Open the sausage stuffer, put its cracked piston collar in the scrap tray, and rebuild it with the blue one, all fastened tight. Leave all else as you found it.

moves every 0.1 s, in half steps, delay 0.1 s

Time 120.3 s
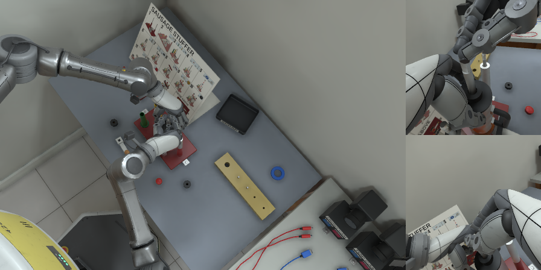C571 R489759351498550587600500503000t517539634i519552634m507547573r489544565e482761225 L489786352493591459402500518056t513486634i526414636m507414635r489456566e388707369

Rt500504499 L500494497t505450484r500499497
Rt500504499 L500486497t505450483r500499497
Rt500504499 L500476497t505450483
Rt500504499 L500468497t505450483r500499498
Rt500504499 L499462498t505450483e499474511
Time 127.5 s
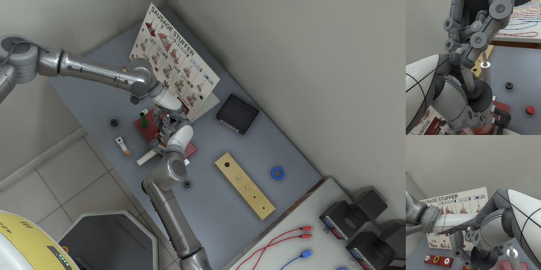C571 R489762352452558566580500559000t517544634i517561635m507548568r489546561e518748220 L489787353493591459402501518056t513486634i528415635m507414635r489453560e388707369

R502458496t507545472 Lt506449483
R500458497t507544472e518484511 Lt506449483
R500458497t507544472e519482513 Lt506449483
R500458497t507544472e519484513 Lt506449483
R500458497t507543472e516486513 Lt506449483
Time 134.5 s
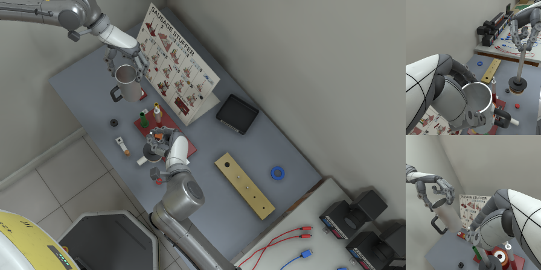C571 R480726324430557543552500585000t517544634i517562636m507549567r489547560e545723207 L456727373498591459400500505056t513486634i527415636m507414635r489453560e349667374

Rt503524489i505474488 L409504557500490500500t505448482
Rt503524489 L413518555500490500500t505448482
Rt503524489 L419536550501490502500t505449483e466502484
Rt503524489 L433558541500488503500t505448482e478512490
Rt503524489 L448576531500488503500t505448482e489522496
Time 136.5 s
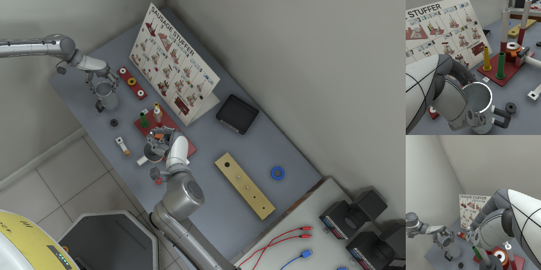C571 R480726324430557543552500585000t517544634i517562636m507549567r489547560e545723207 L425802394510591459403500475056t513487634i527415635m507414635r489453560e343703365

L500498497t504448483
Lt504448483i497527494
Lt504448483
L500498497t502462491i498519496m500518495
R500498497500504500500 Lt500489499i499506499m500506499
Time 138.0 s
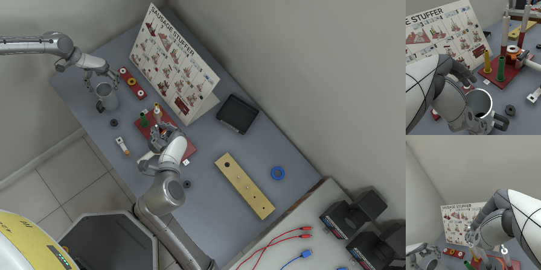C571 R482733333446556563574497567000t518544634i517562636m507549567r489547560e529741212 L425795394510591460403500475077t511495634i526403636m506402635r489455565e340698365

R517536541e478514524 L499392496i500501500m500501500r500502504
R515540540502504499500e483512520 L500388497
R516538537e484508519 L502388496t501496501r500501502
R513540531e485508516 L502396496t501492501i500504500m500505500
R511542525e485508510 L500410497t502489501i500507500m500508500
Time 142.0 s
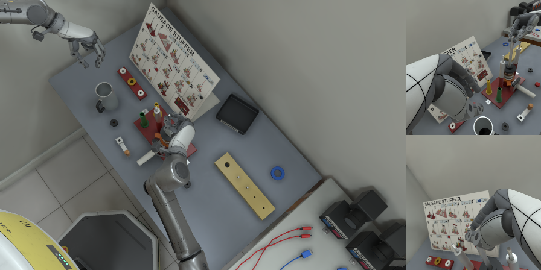C571 R490761351451556566578495562000t518545634i517563636m507549567r489547560e517749218 L425752394510591459403500475020t516468634i526431635m506431635r489457572e329670365

R500504497t506524489
R500508497t506524489
R500508497t506524489
R499506496t506524489e501500504
R499502496t506524489e504498505
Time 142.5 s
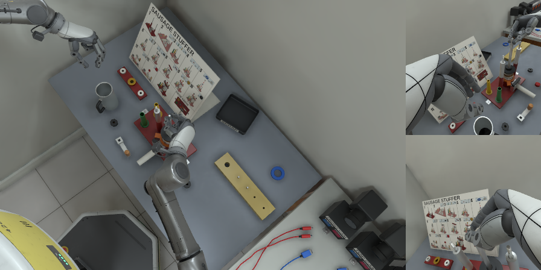C571 R490763351451557566578495562000t518545634i517563636m507549567r489547560e516750217 L425752394510591459403500475020t516468634i526431635m506431635r489457572e329670365

Rt506524489
Rt506524489
Rt507524489
R500500497t504514495i503485495
Rt500501500i500499500
Rt500499500i500501500
hold
Rt500500499i500500499
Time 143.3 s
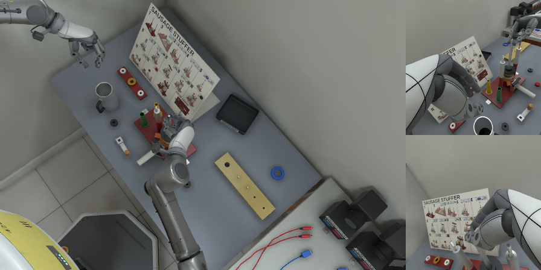C571 R489764351451556566578495562000t517543634i517565637m507549567r489547560e516750217 L425752394510591459403500475020t516468634i526431635m506431635r489457572e329670365

Rt500499500i500501500
Rt499496500i499504500
Rt499490500i499507499m500499505r500498505
Rt498489500i499504499r500499506
R500496497t499491500i500500499m500499508r500499506
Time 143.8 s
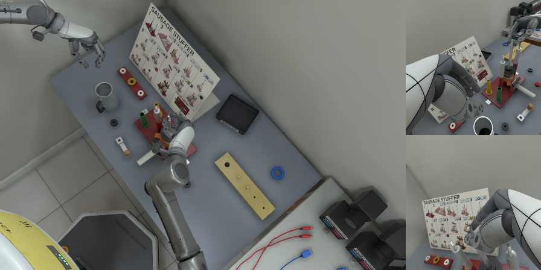C571 R490764351451556566578495562004t517538634i516568636m507548568r489546561e516750217 L425752394510591459403500475020t516468634i526431635m506431635r489457572e329670365

Rt499497500i500498500m500500504r500499505
Rt500501500r500498505
Rm500500502
Rt500502500
R503496492m500500502
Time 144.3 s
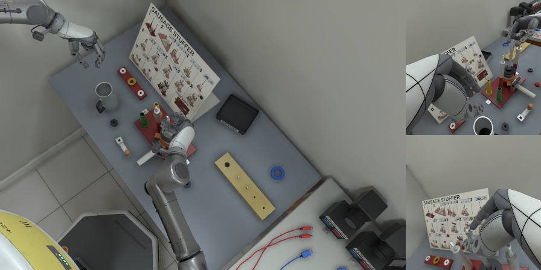C571 R490764351451556566578495562010t515532634i516569635m507547575r489543571e516750217 L425752394510591459403500475020t516468634i526431635m506431635r489457572e329670365

R511492482m499500502
R524488466t499496500i500504500m499500502
R538484446t499492500i500508500m500500502
R548482433t499490500i500510500m500500502e542476438
R550484429m500500502e544470434
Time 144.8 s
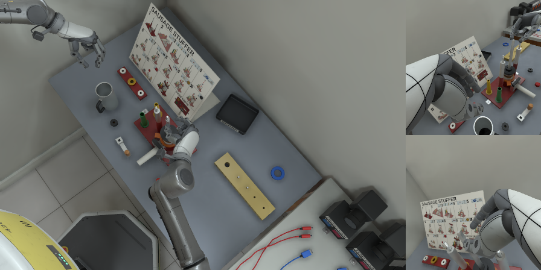C571 R494762345451557566578495562014t515529634i517572635m507547578r489543571e520749211 L425752394510591459403500475020t516468634i526431635m506431635r489457572e329670365

R543486437e536472440
R532490454
R519494473
R510498487
hold
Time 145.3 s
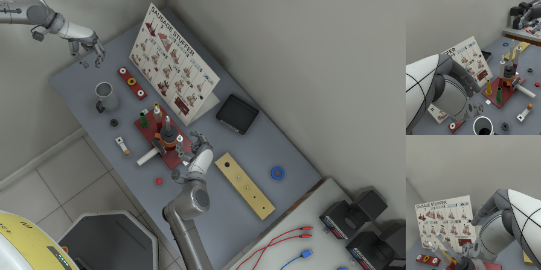C571 R504759332451556566578495562025t514522634i517579635m507547580r489543571e528743197 L425752394510591459403500475020t516468634i526431635m506431635r489457572e329670365

hold
hold
B503500500
B512499500
B524498500
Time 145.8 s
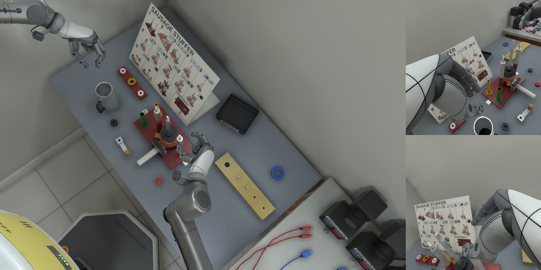C571 R505759332451556566578495562025t514522634i517579635m507547580r489543571e528742196 L425752394510591459403500475020t516468634i526431635m506431635r489457572e329670366

R505502503 B535497501
B540496501
B538496500
B529497500
B516499500
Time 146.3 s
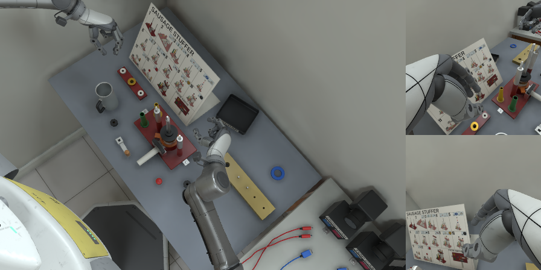C571 R519760346450557566578496562025t514522634i517579635m507547580r489543571e540742209 L439753409510591459403499475020t516468634i526431635m506431635r489457572e342670378

hold
hold
L498496494502500499500
hold
hold
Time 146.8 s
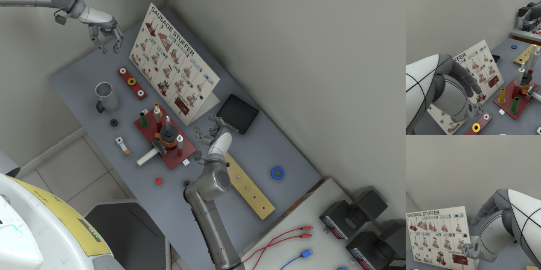C571 R519758346451556566578495562025t514522634i517579635m507547580r489543571e543743211 L439751408511591460403500475020t516468634i526431635m506431635r489457572e343669380

hold
hold
hold
hold
hold
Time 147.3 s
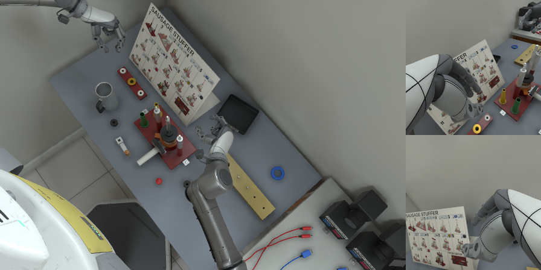C571 R520759346451556566578495562025t514522634i517579635m507547580r489543571e543743211 L440752409511591460403500475020t516468634i526431635m506431635r489457572e344670380

hold
R502506499e501506504 L502506499e504510502
R500518497e500518503 L500516497e504522502
R499530496e501532502 L499528496e504534502
R500538497e500540503 L499538496e504544502
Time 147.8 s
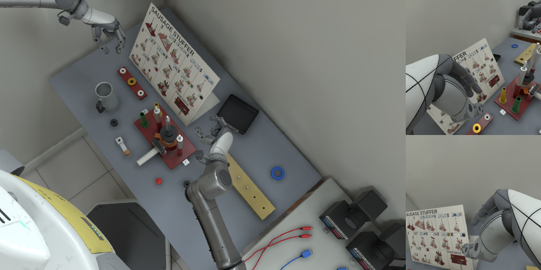C571 R520762347451556566578495562025t514522634i517579635m507547580r489543571e543744211 L440755409511591460403500475020t516468634i526431635m506431635r489457572e344672380

R500548497e497546503 L500548497e505552503
R500552497e496546501 L500552497e505554503
R500546497e498544501 L500546497e504548502
R500540497e500542503 L500538497e504544502
R500536497e503540503 L500534497e504542502
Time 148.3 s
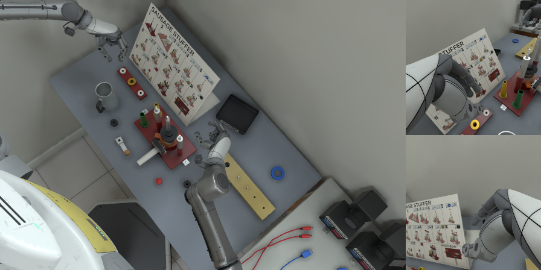C571 R520775347451556566578495562025t514522634i517579635m507547580r489543571e542756211 L440768409511591460403500475020t516468634i526431635m506431635r489457572e344684380

R500538497e503540503 L500536497e504544502
R500540497e503540503 L500538497e504546502
R500540497e500542503 L500540497e504546502
R500540497e500542503 L500540497e504544502
R500538497e503540503 L500538497e504544502
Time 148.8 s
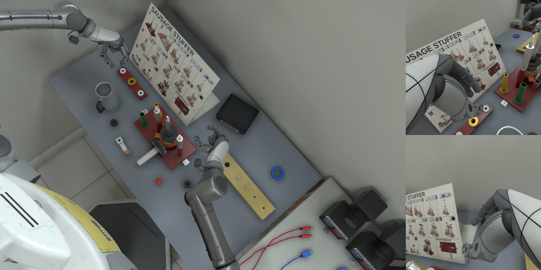C571 R520786346451556566578495562025t514522634i517579635m507547580r489543571e542767211 L440779409511591460403500475020t516468634i526431635m506431635r489457572e344695380

R500540497e503540503 L500538497e504544502
R500540497e501542504 L500538497e504544502
R500540497e501542504 L500538497e504546502
R500538497e503542503 L500540497e503546500
R500534497e505540503 L499536496e501544502
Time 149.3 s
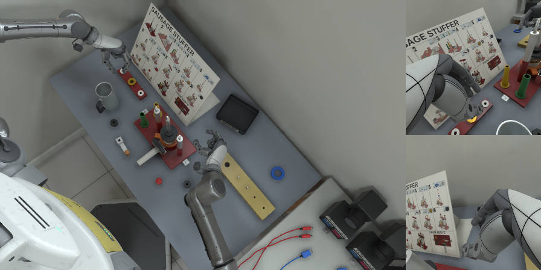C571 R520797346451556566578495562025t514522634i517579635m507547580r489543571e542778211 L440790409511591460403500475020t516468634i526431635m506431635r489457572e344706380

R500526497e508534506 L500524497e500536500
R500512497 L500510497
hold
hold
hold
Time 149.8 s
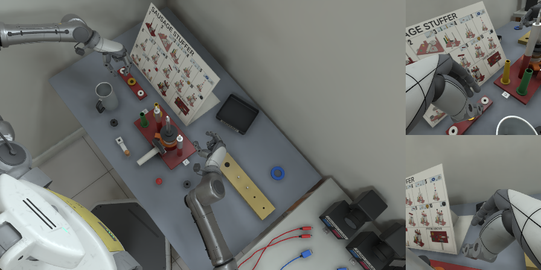C571 R520801346451556566578495562025t514522634i517579635m507547580r489543571e543785211 L440794409511591460403500475020t516468634i526431635m506431635r489457572e344712380

hold
hold
R503502500499500498500
R507506502495498497500e506496510
R517512504492494494500e510492515
R525520508487492490500e518486521
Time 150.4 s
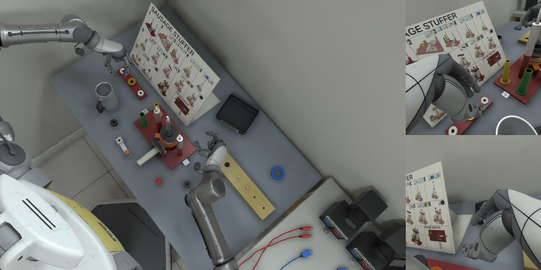C571 R521803347451559564577496563025t514522634i517579635m507547580r489543571e544785212 L440794409511591460403500475020t516468634i526431635m506431635r489457572e344712380

R533524511481490487500e525480529
R536526511479484484500e527476535
R539526512476480484500e530472538
R537526510473474484500e532466544
R535520507472468482500e534460547
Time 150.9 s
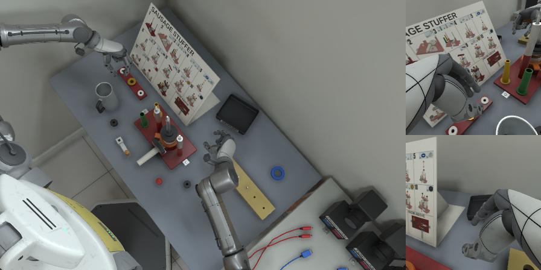C571 R530810350451575545567499574025t514522634i517579635m507547580r489543571e549780219 L440794409511591460403500475020t516468634i526431635m506431635r489457572e344712380

R529512504473462484500e537454550
R520506499474456488500e536450551
R506500495475450492500e533448554
R490494488478444495500e529446556
R478486480482438500500e528444558
